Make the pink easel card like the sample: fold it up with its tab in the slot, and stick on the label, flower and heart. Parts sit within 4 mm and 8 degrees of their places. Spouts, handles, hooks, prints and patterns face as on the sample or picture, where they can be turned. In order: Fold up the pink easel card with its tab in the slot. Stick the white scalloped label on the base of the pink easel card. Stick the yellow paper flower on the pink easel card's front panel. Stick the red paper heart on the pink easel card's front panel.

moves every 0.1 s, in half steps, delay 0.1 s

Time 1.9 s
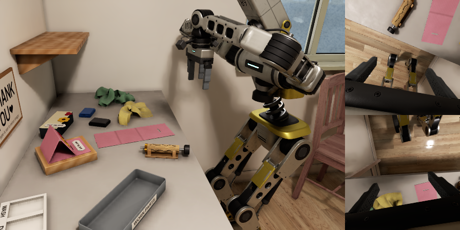C524 R531578544500600500535500406110e526534615 L527569476500600500465500594110e574529422

hold
R500504500 L500504500
R500516500e500516500 L500516500e500516500
R500532500e500532500 L500532500e500532500
R500544500e500542500 L500544500e500544500
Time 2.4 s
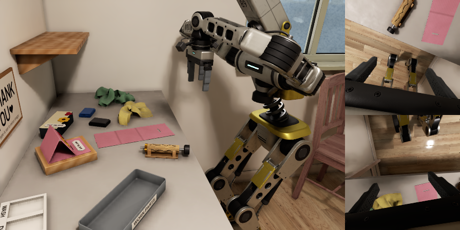C524 R531582544500600500535500406110e526538615 L528572476500600500465500594110e574532422

R500552500e498548500 L500552500e500548498
R500550500e498548500 L500552500e500548498
R500544500e500542500 L500544500e500542500
R500538500e500540500 L500538500e500540500
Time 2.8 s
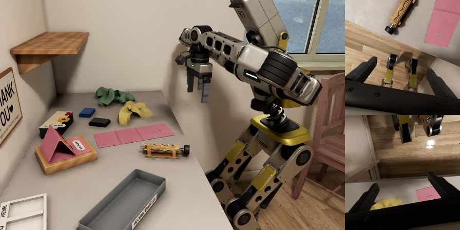C524 R531593544500600500535500406110e526548615 L528583476500600500465500594110e573542422

R500538500e500540500 L500538500e500540500
R500540500e500540500 L500540500e500540500
R500540500e500538500 L500538500e500538500
R500536500e500536500 L500536500e500536500
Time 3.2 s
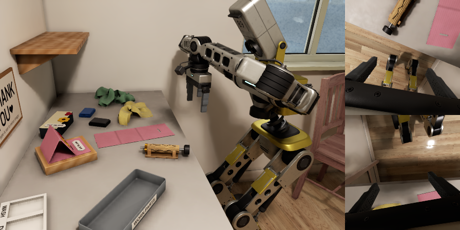C524 R531601544500600500535500406110e526556615 L528592476500600500465500594110e573551422

R500530500e502534500 L500530500e500534502
R500516500e502524500 L500516500e503524504
hold
hold
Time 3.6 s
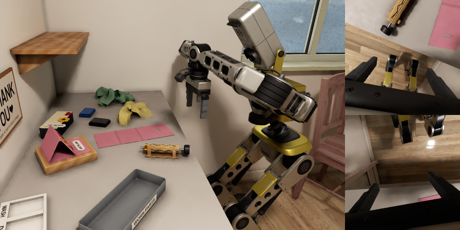C524 R531605544500600500535500406110e526561615 L527595476500600500465500594110e574556422

hold
hold
hold
B505500498
B515500493
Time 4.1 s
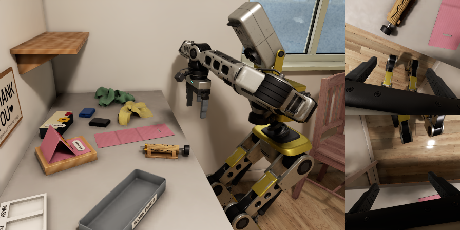C524 R531605544500600500535500406110e526561615 L527595476500600500465500594110e573556422

B529500486
B542499480
B552499476
B559499474
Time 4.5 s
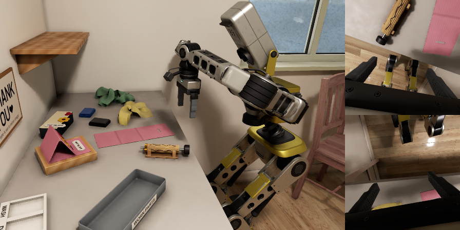C524 R519605543500600500530500405110e515561614 L512595475500600500470500595110e552556419

B561498472
L498502500 B561498472
R500500502 B556498473
L500500500 B549499477
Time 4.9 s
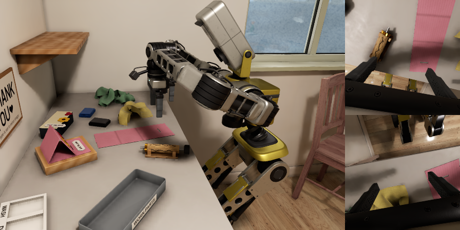C524 R495605543500600500522500402110e498561614 L483596476500600500478500597110e518556417

B539500482
B527500488
B513500494
B502500503
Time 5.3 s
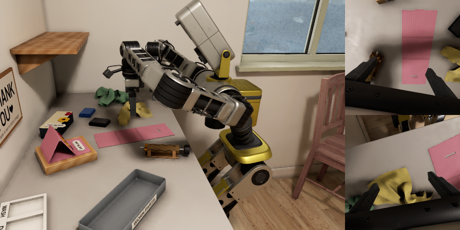C524 R482605544500600500517500402110e490561615 L466596478500600500482500598110e501556417

B498500516
B499500530
R498500498 L500500498 B500500544
L499500496 B501500555
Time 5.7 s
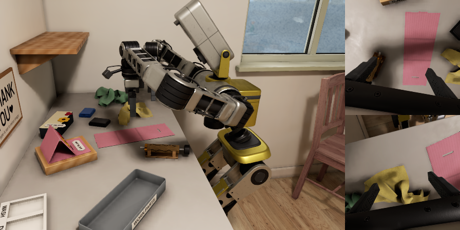C524 R480605539500600500523500403110e482561609 L469595472500600500476500597110e510556412

R500500498 L502500498 B501500564
R500502498 B500500570
B500500574
B500500574
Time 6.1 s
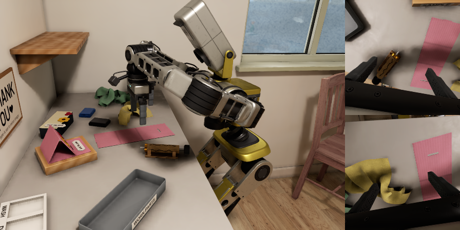C524 R477605522500600500542500409110e464561590 L478596454500600500458500591110e532556404

L500500498 B500500571
B500500564
B500500556
B500500545
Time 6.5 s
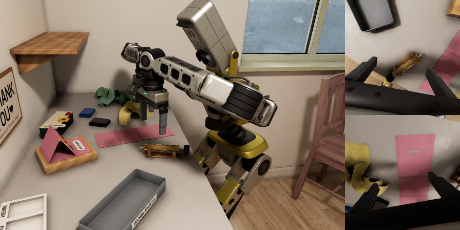C524 R476605505500600500560500420110e450561569 L492595438500600500440500580110e554556400

L498500502 B500500532
R500500502 B500500518
hold
hold
